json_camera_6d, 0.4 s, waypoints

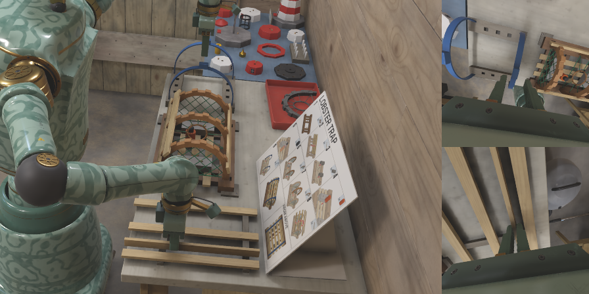R -109 226 1219, -9 80 60, -3 60 -80, 7. L -50 -307 1628, -10 79 60, -3 60 -80, 36. Base. Camera 956, 9 -79 -60
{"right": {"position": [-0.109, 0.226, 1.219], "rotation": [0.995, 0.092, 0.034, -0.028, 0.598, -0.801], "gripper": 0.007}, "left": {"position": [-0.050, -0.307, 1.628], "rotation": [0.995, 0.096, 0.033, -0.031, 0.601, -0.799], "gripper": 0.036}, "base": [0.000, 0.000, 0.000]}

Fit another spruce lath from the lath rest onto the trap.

{"right": {"position": [-0.108, 0.211, 1.208], "rotation": [0.995, 0.092, 0.034, -0.028, 0.598, -0.801], "gripper": 0.000}, "left": {"position": [-0.050, -0.307, 1.628], "rotation": [0.995, 0.096, 0.033, -0.031, 0.601, -0.799], "gripper": 0.036}, "base": [0.000, 0.000, 0.000]}
